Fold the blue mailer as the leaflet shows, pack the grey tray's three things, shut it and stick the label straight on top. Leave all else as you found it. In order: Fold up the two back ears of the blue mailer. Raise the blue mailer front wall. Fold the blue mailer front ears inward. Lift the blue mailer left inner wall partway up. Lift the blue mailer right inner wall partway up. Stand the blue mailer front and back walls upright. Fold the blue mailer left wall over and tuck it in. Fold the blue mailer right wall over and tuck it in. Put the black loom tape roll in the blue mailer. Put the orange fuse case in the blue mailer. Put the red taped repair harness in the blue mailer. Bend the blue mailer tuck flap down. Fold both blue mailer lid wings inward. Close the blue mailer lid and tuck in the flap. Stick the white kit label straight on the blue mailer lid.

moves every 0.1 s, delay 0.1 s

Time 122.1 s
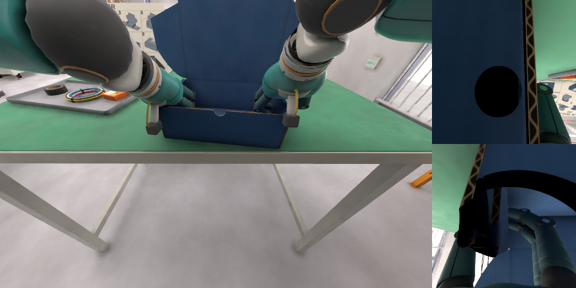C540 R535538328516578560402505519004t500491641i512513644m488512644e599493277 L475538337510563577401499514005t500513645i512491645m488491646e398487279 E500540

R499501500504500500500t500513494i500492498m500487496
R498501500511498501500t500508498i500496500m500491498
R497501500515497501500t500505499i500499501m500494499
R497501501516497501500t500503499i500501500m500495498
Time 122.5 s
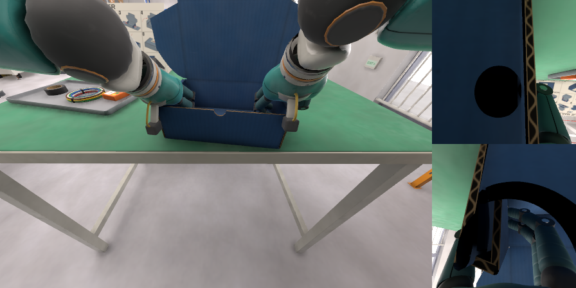C540 R535538328514574566402503518004t500491642i512513645m488512645e600494276 L475538337510563577401499513005t500513645i512491645m488491646e398487279 E500540

R497504501512498501500t500502499i500502500m500496498
R497508500t500501500i500503501m500497499
R497512500501499500500t500501500i500499500m500499500
R498517500t500503500
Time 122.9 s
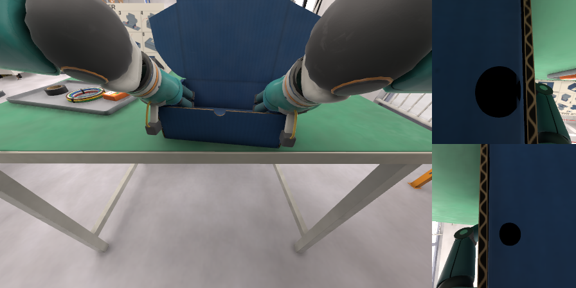C540 R534538329512562577401500516008t500488643i512515645m488512645e601497274 L475538337510563577401499513005t500513645i512491645m488491646e398487279 E500540

R499518500t500503499m500499500
hold
hold
Rt500504499
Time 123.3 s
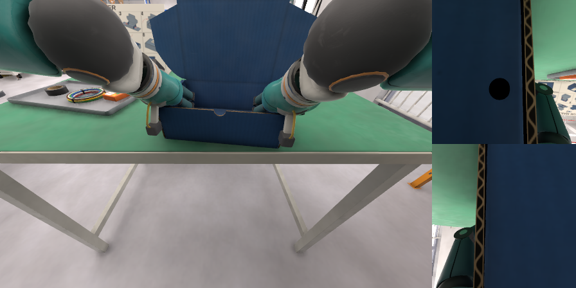C540 R534540329510566575401499514009t500486645i512513645m488511645e601497274 L475539338510563577401499513005t500514645i512491645m488491646e398487280 E500540

hold
hold
R501507502t500502499i500502500m500501500 Lt500495498i500502499m500503498
R502501502507500498500t500496500i500507501m500507501 Lt500499500i500501500m500501500
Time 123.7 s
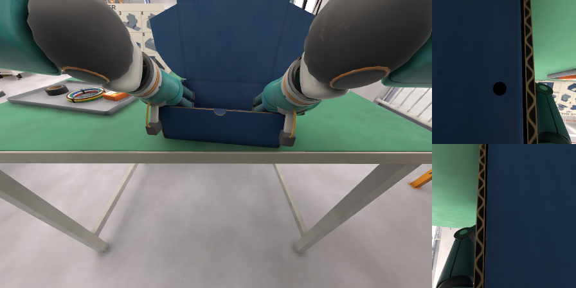C540 R534539329510567574401500514009t500486645i512513645m488511645e601497274 L475538338510563577401499513006t500514645i512491645m488491645e398487280 E500540

R502500503t500488501i500512502m500513502 Lt500501500i500498500m500498500
R501501502t500487500i500512501m500514501 Lt500503500i500497500m500497500
Lt500504500i500496500m500496500
Rt500495500i500504500 Lt500508500i500491501m500490501
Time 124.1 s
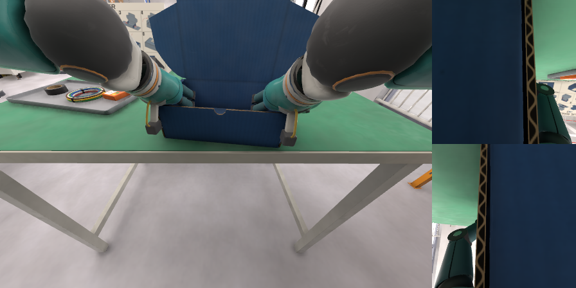C540 R534538329511563577401500514034t500474645i512525646m488525646e601497274 L475538337510563577401499514012t500517646i512488645m488489645e398487279 E500540

Lt500511500i500486501m500485501
Li500488501
hold
R500502501 L499502500i500496500
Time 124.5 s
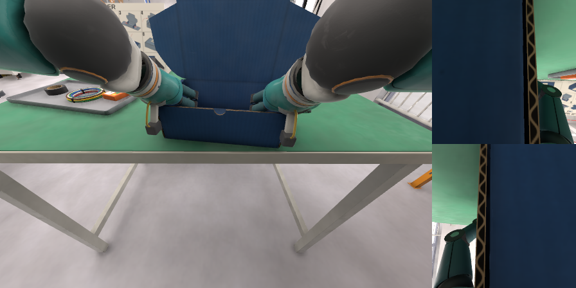C540 R534538329511563577401500514038t500472645i512527646m488527646e601497274 L475538337511562578401500514036t500528646i512475646m488475647e398487279 E500540

R499490500499501499500e498492505 L501490500498499501500m500498500
R498476499496502499500e495485511 L503476499496498502500
R497467500495503499500 L504467499495497502500
R497469497493503498500t500499500i500501500m500501500 L503469497494497503500t500501500i500498501m500499500
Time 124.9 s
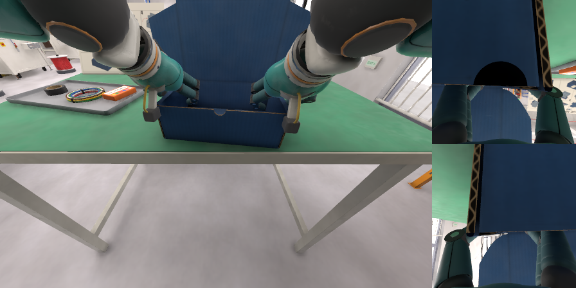C540 R534529328514567573401502517038t500472645i512527646m488527646e600492277 L476529337507567574401498511038t500528646i512473646m488473647e400481282 E500540

R496467495491502499500 L504468496491498503500
R495468493487501501500i500501500e493479512 L503469493487499503500i500499500
R495471491485500502500e495470512 L502471490485499502500
R496474489484500502500e498463511 L501474488483500502500
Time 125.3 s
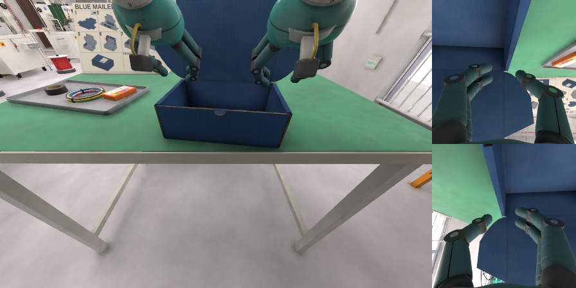C540 R532516325514579560402505517039t500471645i512528646m488528646e596482283 L477515333502579562401495510040t500529646i512472647m488472647e403469286 E500540

R496477488483500503500e499464509 L501477487482500502500
R496479488483500503500e499470507 L501479488484500502500
R497487493489500502500e499483504 L501487492490501501500
R499496498
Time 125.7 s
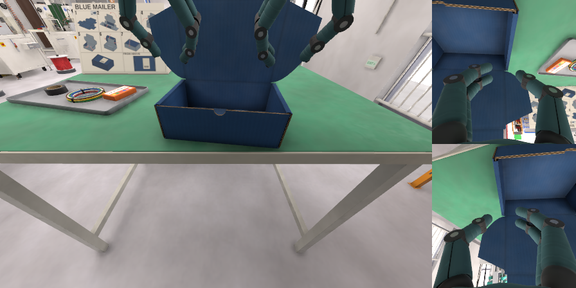C540 R530507320511590542401505516039t500471645i512528646m488528646e596471286 L478507328501590544401495511040t500529646i512472646m488472647e405463288 E500540

hold
hold
hold
B500504496
B501510488
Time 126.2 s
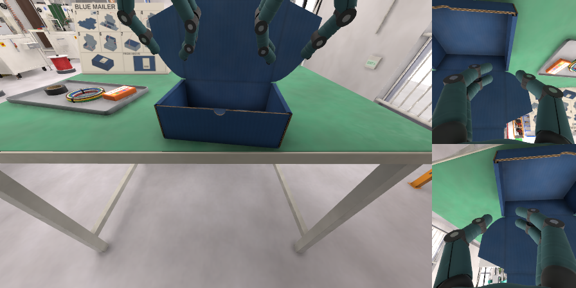C540 R530507320511591541401504516039t500471645i512528646m488528646e595469286 L478506328501590543401495512040t500529646i512472646m488472647e405462288 E500540

B501518480
B502524474
B502528469
B502531466
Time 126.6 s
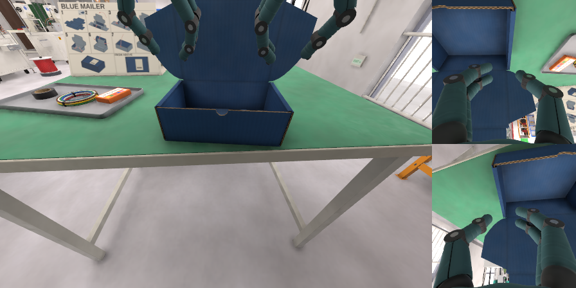C540 R530507320511591541401505516039t500471645i512528646m488528646e596469286 L478507328501590543401495512040t500529646i512472646m488472647e405462288 E500540

B502532465
B502531465
B502529468
B502525473
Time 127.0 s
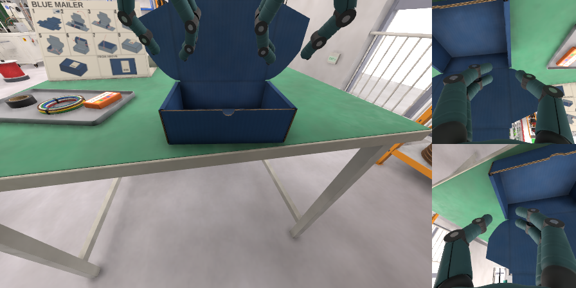C540 R530507320511591541401505516039t500471645i512528646m488528646e596469286 L478507328501590543401495512040t500529646i512472646m488472647e405462288 E500540

B502519479
B501512486
B500505494
hold
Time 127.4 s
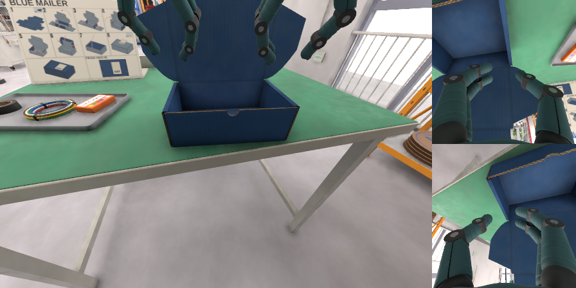C540 R530507320511591541401505516039t500471645i512528646m488528646e596469286 L478507328501590543401495512040t500529646i512472646m488472647e405462288 E500540

hold
hold
hold
E501500
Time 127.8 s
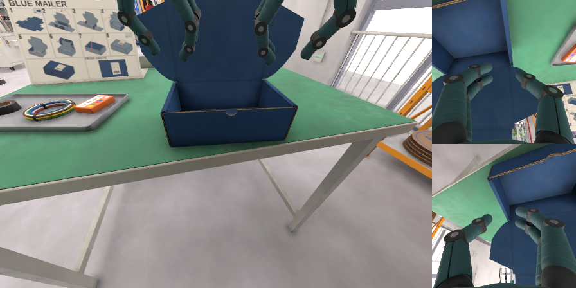C540 R530507320511591541401505516039t500471645i512528646m488528646e596469286 L478507328501590543401495512040t500529646i512472646m488472647e405462288 E500540

E516495
E544486
E572477
L500500500 E587472
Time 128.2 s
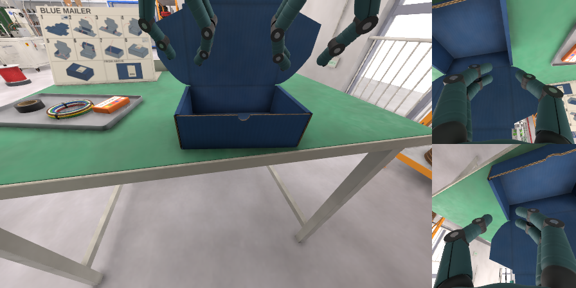C537 R543508314517591539405505531039t500471645i512528646m488528646e603470270 L493508329507590542404495527040t500529646i512472646m488472647e415463301 E509537

E579475
E552483
hold
hold
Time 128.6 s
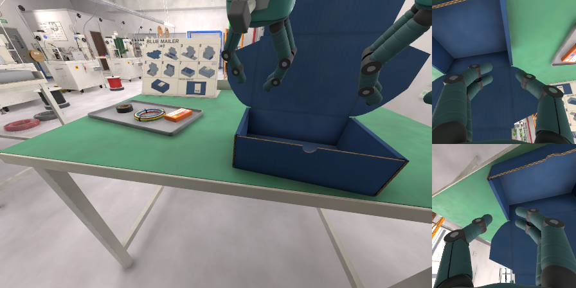C532 R565510298527591533417505555039t500471645i512528646m488528646e611472240 L520509327518590539414495552040t500529646i512472646m488472647e437465320 E524532

hold
hold
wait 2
L480502511500499500500t500495500i500504500m500504500
L459505522499498500500t500494500m500505500
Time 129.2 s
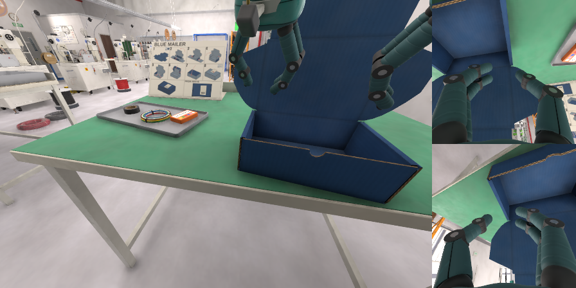C532 R565510298527591533417505556039t500471645i512528646m488528646e611472239 L520510327519590538415495552039t500529646i512472646m488472647e435465321 E525532

L451506527499497500500t500494500i500504500m500505500
L452506526499497500500t500496500i500504500m500505500
L453506525499497500500t500498499i500501500m500501500
L453506526499497500500t500495498i500503499m500503499
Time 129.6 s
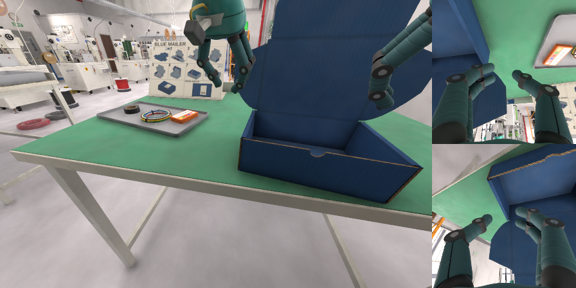C532 R565510298527591533417505556039t500471645i512528646m488528646e611472239 L499512338517591538413496549027t500522646i512477646m488478647e413464316 E525532

L453506526499497500500t500499500i500503500m500501500
L453506526t500498500i500501500m500502500
L452506526499497500500t500495499i500503499m500504499e465488479
L453506526499497500500t500501500i500501500m500501500e469487479
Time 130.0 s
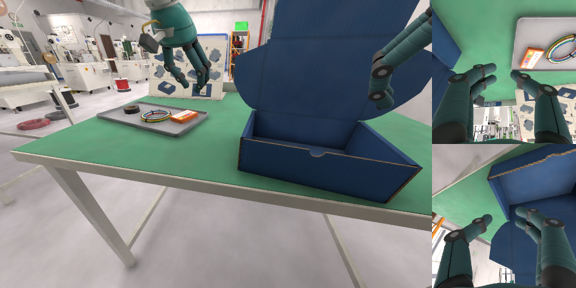C532 R565510298527591533417505556039t500471645i512528646m488528646e611472239 L478515350516591537411497545023t500519645i512479646m488480646e395460307 E525532

L453506525499497500500i500500501m500499501
L453506525499497500500t500504501m500498501
L452506526499497500500
L452506526499497500500
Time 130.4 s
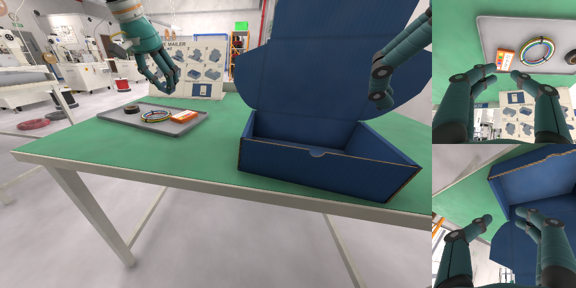C532 R565510298527591533417505556039t500471645i512528646m488528646e611472239 L457517361515592536409499541024t500520645i512480647m488480647e385456299 E525532

L453506525500497500500
L453506525500497500500
L453506525499497501500
L453506525499497501500
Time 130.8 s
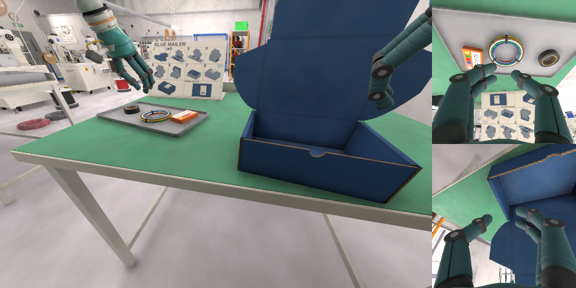C532 R565510298527591533417505556039t500471645i512528646m488528646e611472239 L436520372514592536407500537024t500521645i512480647m488480647e381455295 E525532

L453506525499497500500
L456506523
L473504514500499500500
hold
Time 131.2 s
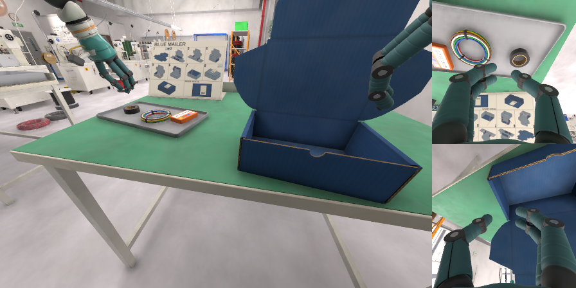C532 R565510298527591533417505556039t500471645i512528646m488528646e611472239 L417522383513593535406500534024t500521645i512480647m488480647e381457295 E525532

hold
hold
L500500500
hold
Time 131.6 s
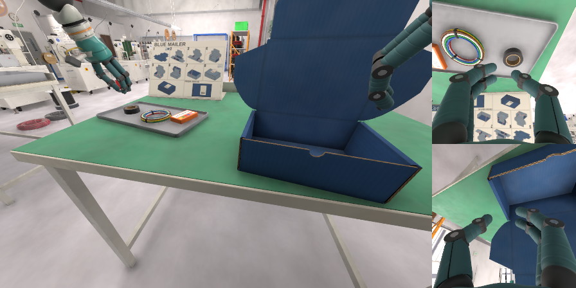C532 R565510298527591533417505556039t500471645i512528646m488528646e611472239 L416522383513593535406500534024t500521645i512480647m488480647e381457295 E525532

L500507503e504500505
L501519508
L502527511
L502530511
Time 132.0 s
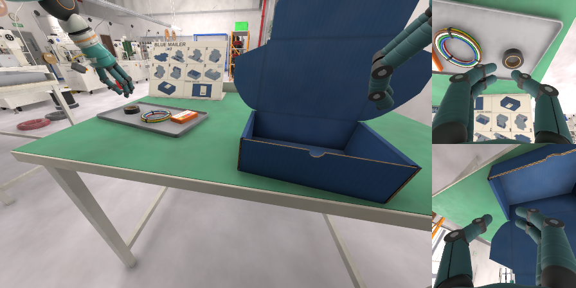C532 R565510298527591533417505556039t500471645i512528646m488528646e611472239 L417528385513593535406500534024t500521645i512480647m488480647e382458296 E525532

L502526511
L502523509
L503522507
L503521507
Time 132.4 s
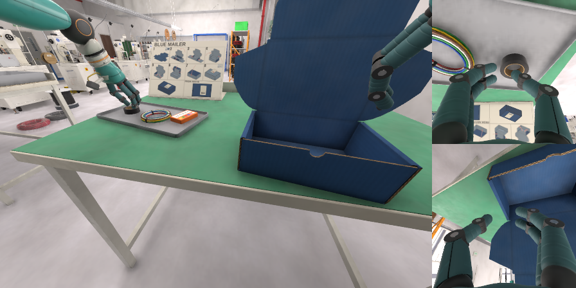C532 R565510298527591533417505556039t500471645i512528646m488528646e611472239 L418540390513593535406500534024t500521645i512480647m488480647e387467302 E525532

L502516506
L501507503
R500500500
hold
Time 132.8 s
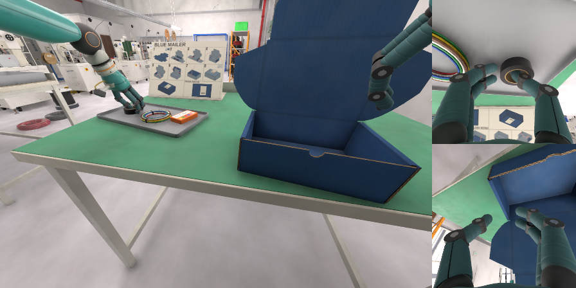C532 R565510298527591533417505556039t500471645i512528646m488528646e611473239 L418544392513593535406501534024t500521645i512481646m488480647e389470303 E525532

Lt500495500i500504501m500505500
hold
Lt500495500m500506500
Lt500495500i500504500m500506500
Lt500495500i500505500m500506500
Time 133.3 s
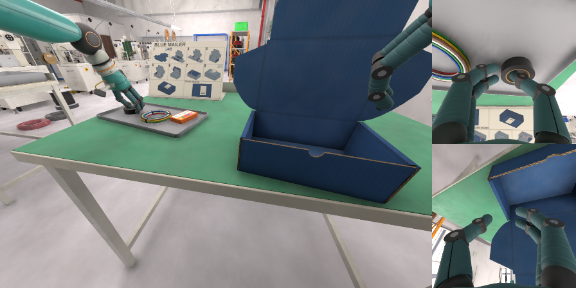C532 R565510298527591533417505556039t500471645i512528646m488528646e611473239 L419543392513593535406501534014t500516645i512484646m488485647e389470303 E525532

Lt500495500m500506500
Lt500495500i500504500m500506499
Lt500500499i500504501m500501500
Lt500501500
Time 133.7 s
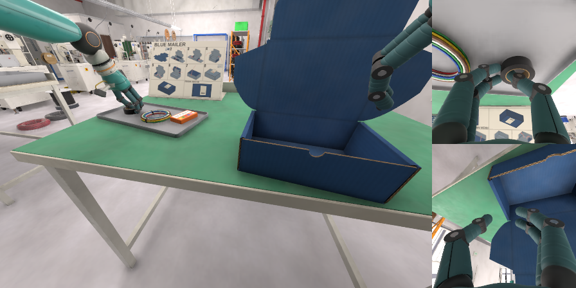C532 R565510298527591533417505556039t500471645i512528646m488528646e611472239 L419543392513593535406501534006t500511646i512487646m488490647e389470303 E525532

Li500504501
Li500505500
Li500505500
Lt500498499i500501500m500502499
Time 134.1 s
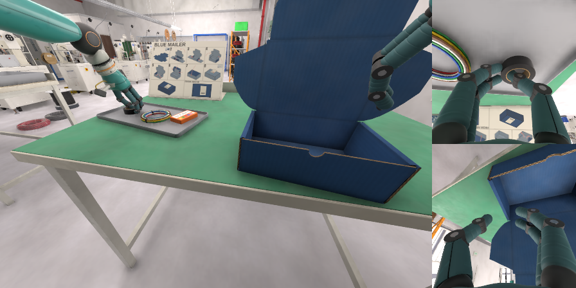C532 R565510298527591533417505556039t500471645i512528646m488528646e611472239 L419543392513593536406501534006t500513646i512491647m488490647e389470303 E525532

L498504499t500494498i500503499m500505498
Lt500490496i500505498m500508497
Lt500488495i500508497m500509496
hold
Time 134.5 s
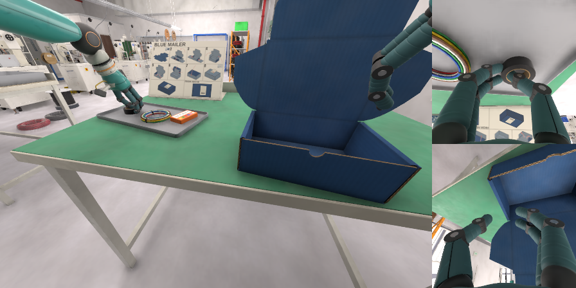C532 R565510298527591533417505556039t500471645i512528646m488528646e611472239 L419543392513592536406501534003t500511645i512491646m488491647e389470303 E525532

hold
hold
hold
L498490500
L498476500
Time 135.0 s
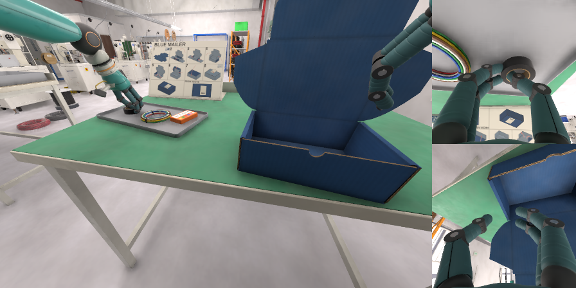C532 R565510298527591532417505556039t500471645i512528646m488528646e611472239 L418542392513593535406500534003t500511645i512491646m488492646e389469303 E525532

L500466501t500491496i500507497m500507497
L500469500t500493497i500505498m500506498
L500481500
hold
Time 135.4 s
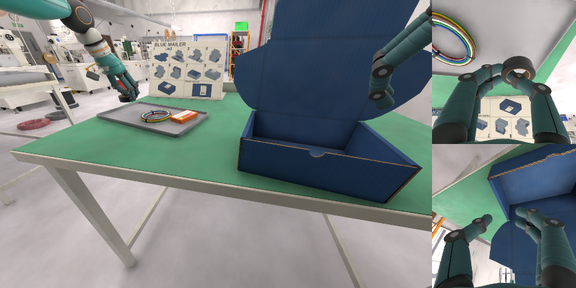C532 R565510298527591533417505556039t500471645i512528646m488528646e611472239 L418530392513593535406500534003t500511645i512491646m488491647e388464302 E525532

hold
L500500500
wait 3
L500500499
hold
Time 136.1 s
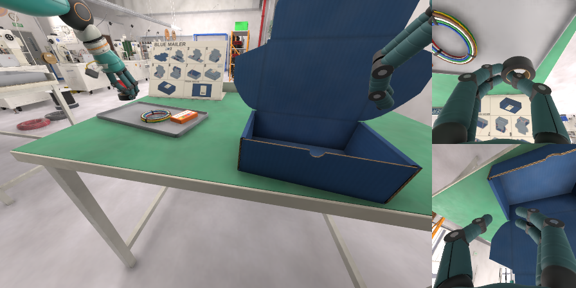C532 R565510298527591533417505556039t500471645i512528646m488528646e611472239 L418530392513593535406500534003t500511645i512491646m488491647e387464302 E525532

hold
hold
R513500489e513489484 L517495489
R527500477e525476467 L535489477
R532500472e526475459 L542485471
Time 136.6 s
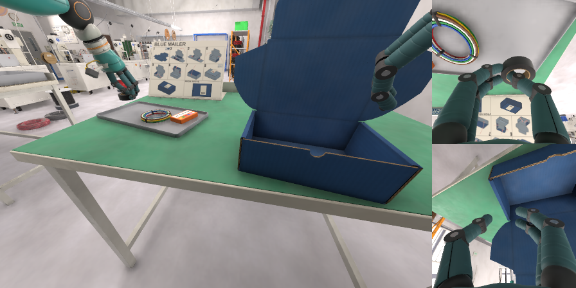C532 R569510294527590533417505556039t500471645i512528646m488528646e616467232 L424529388513593535406500534003t500511645i512491646m488491647e386461300 E525532

R529501474e521485461 L541487471
R517500485 L540488473
R505501495 L540490473
L541488473
